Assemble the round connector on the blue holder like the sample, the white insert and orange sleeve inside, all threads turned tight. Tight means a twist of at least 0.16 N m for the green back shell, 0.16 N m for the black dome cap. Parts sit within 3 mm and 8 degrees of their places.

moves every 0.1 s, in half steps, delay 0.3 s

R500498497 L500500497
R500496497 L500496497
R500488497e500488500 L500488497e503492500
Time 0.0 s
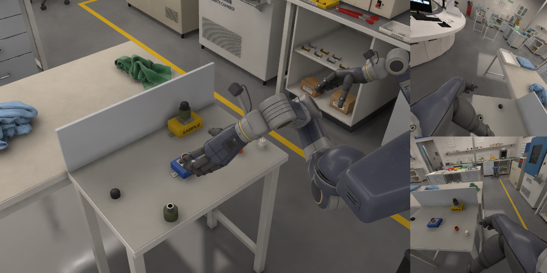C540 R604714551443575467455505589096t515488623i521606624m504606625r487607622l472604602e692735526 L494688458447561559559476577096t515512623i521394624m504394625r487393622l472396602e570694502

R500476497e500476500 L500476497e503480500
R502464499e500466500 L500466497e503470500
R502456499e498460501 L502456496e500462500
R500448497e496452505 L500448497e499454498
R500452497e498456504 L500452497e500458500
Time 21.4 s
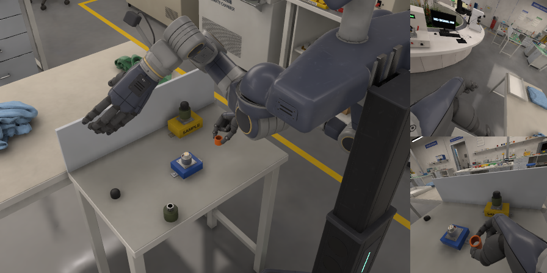C540 R510758548449570451431501573013t515527624i516565625m507544565r490541558l479540553e621723513 L441641442431561539531476592096t515512623i521394624m504394625r487393622l472396602e499647509

R427498467r500501499l500501499
R448508476
R476508489
R495502497501500502500
hold
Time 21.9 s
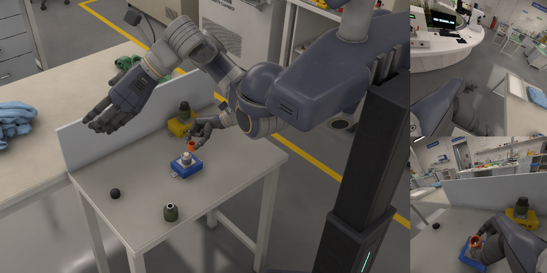C540 R486755537449570450431500572013t515527624i516565625m507545563r490542557l478541552e609719534 L441641442431561539531476592096t515512623i521394624m504394625r487393622l472396602e499647509

hold
R502500499
hold
hold
R502500499
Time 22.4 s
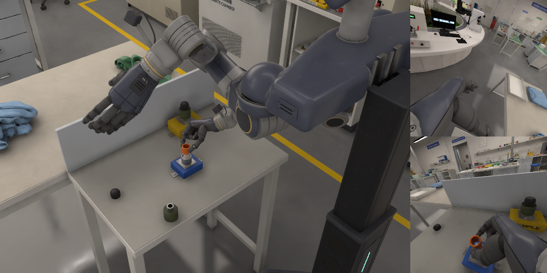C540 R483757536448570451431500572013t515527624i516565625m507545563r490542556l478542551e606718535 L441641442431561539531476592096t515512623i521394624m504394625r487393622l472396602e499647509

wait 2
R502508499
R502518499
R501520497
R501516497
R502516499
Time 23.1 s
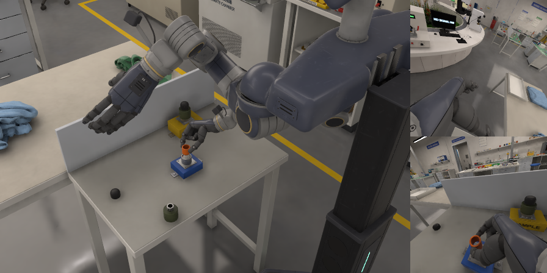C540 R483758536448570451431500572013t515527624i516565625m507545563r490542556l478542551e606718535 L441641442431561539531476592096t515512623i521394624m504394625r487393622l472396602e499647509

R502516499
hold
hold
hold
hold
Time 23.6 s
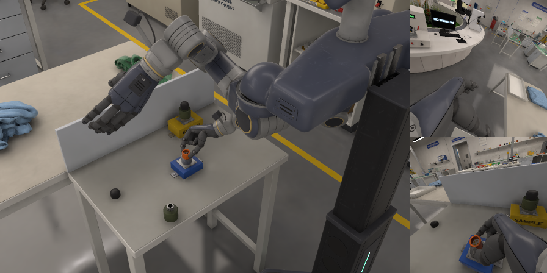C540 R482763536448570451431500572013t515527624i516565625m507545563r490542556l478542551e605718536 L441641442431561539531476592096t515512623i521394624m504394625r487393622l472396602e499647509

hold
R504498499
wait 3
Rt502514496r500501500
Li501500500r500508501l500501501
Li502500500m501500500r500538496l502520507
Lm502500500r502563471l505552498
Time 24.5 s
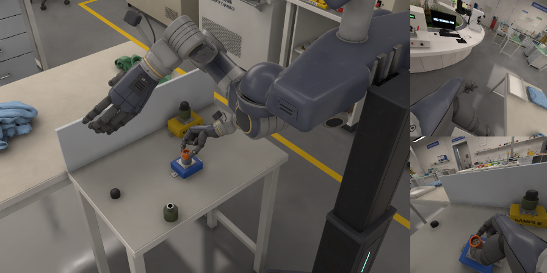C540 R483763536448570451431500572013t515527624i516565625m507545563r490542556l478542551e605718535 L441641442431561539531476592096t515512623i521394624m504394625r487393622l472396602e499647509

Li502500500r502554450l507562471
Lr502527451l505542452
Lr501505473l502514464
Ll500500482
Lr500499497
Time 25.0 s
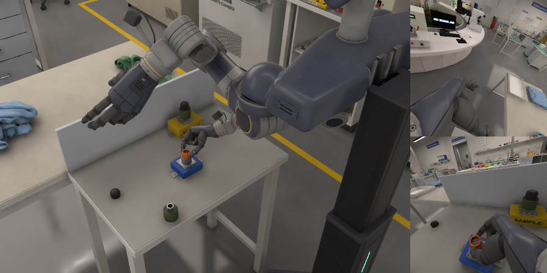C540 R483763536448570451431500572013t516527624i516565625m507545563r490543556l478542551e605718535 L441641442431561539531476592096t515512623i523395624m506394625r489455595l477448600e499647509

Rt501507498i501493498 L507510502499500498500t500492501i500511501m500508500l501499496
R501496497t500500501i500499500 L511530509496498495500t500488501i500515501m500512500r500500499
Rt500499500i500501500 L516554518493498490500t500488501i500513500m500512500
Rt500498500i500503500 L520576525491498486500t500488500i500511500m500512500
R502498499t500497499i500504500 L526588530490496482500t500489500i500505500m500511500
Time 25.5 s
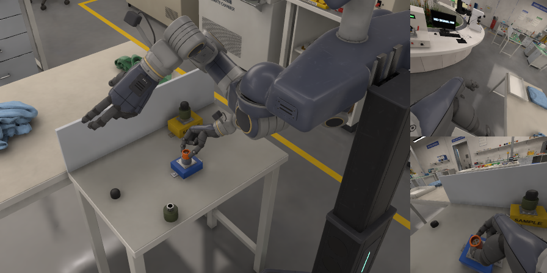C540 R483763536448570451431500572013t516527624i516565625m507545563r490543556l478542551e605718535 L442642443431561539531476592096t515511624i524397625m506396625r490460566l478461560e500648509

R502496499t500492500i500509500m500499503r500499502l500499501 L527592531490496480500t500494500i500505500m500505500
R502484499i500508500m500499506r500500504l500500503 L526594530490496480500t500499500i499500500
R502468499r500499504l500499503 L526596530490496480500t500490500i500506500m500504500r500500499l500500499e583594476
R507452510500506500500m500500506r500497504l501498506 L526594530490496480500t500498500i500501500m500503500r500499500l500500501e584586467
R517438526500514500500i499501500m500500506r500497504 L526594530490496480500t500489499i500506499m500506499r500500499l500500499e579578458
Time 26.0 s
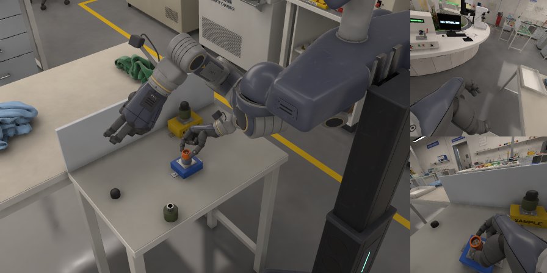C540 R483763536448570451431500572021t516522624i516571625m507544563r490543556l478542551e605718535 L447664450440573531525480595063t515492624i524414625m506414625r490460566l479461559e514672511

R527438546500520500500t499499500r500498504l500500503 L526594530490498480500t500503500i500498500m501500500r500500501l500500501
R538452566500526500500r500500502l500500502 L527594531491498480500
R541468577500528500500r500500502 L525594532491496480500
R542478581500530500500e518504484 L524596530491496480500m500499500
R542484581500530500500 L524596530491496480500
